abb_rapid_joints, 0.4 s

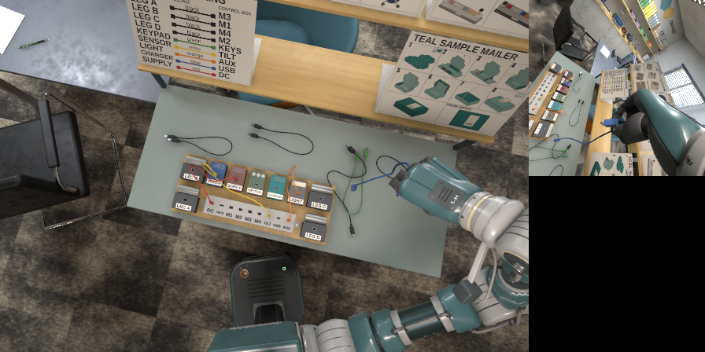R joints 137 67 -72 91 -65 104 164, 388 -296 1557, 26 -9 -96, 61 79 9, 0, tips 11 38 123, 17 58 125, 7 45 62, -10 43 56, -22 42 51. Torso joints 848. Base. Camera 338 -41 2155, 16 -1 -99, -12 -99 -1
MoveAbsJ [137.2,66.5,-72.2,90.6,-64.6,103.7,164.4], vmax, fine, tool0;
g_MoveTo 0.0;
Set_thumb [11.3,38.4,123.5];
Set_index [17.3,58.3,125.3];
Set_middle [6.7,45.2,62.4];
Set_ring [-10.1,42.7,55.7];
Set_little [-22.0,41.9,51.1];
Set_torso [847.5];
Set_base [0.0,0.0,0.0];

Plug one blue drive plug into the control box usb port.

Set_thumb [20.6,66.5,110.4];
Set_index [21.0,30.5,111.5];
Set_ring [-10.6,42.2,56.1];
Set_little [-21.4,41.0,51.6];
